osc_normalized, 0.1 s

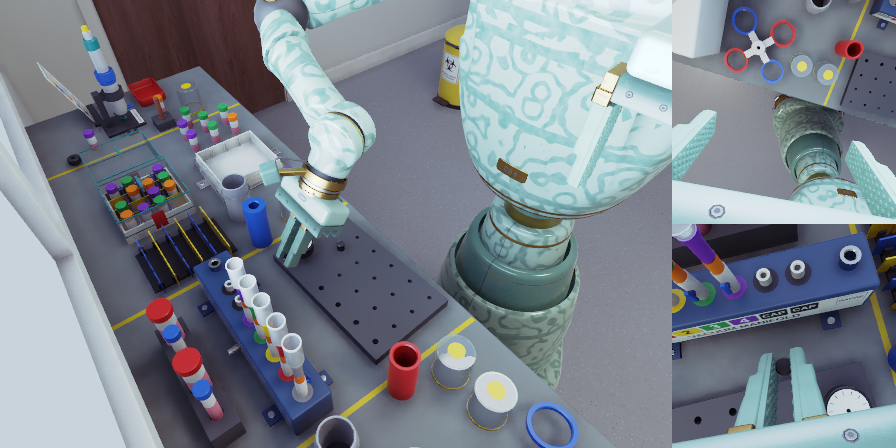R 547 -123 97, 54 -3 -84, -5 -100 0, 13. L 444 257 411, 0 0 -100, 0 -100 0, 110. Base. Camera 768 296 657, -41 -55 -73, -77 64 -4

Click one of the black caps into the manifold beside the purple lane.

[0.141, 0.005, 0.023, 0.000, 0.000, 0.000, 0.99, 0.000, 0.000, 0.000, 0.000, 0.000, 0.000, -1.00, 0.000, 0.000, 0.000]
